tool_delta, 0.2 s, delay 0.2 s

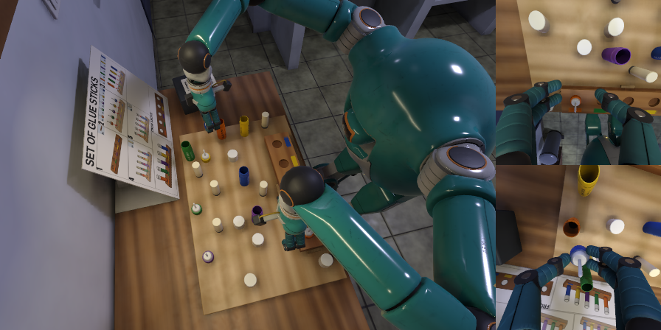R -129 659 519, 0 100 -1, 50 -1 -87, 21, tips 0 -20 145, 12 19 146, -12 19 146. L 83 651 191, 0 100 0, -22 0 98, 49, tips 0 34 145, 12 -33 147, -12 -32 146. Base. Camera 780, -1 87 49, 100 1 0

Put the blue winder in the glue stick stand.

R592565495499501507485t500510497i500492498m500492497 L618499504500500500501t500500500i500499500m500499500
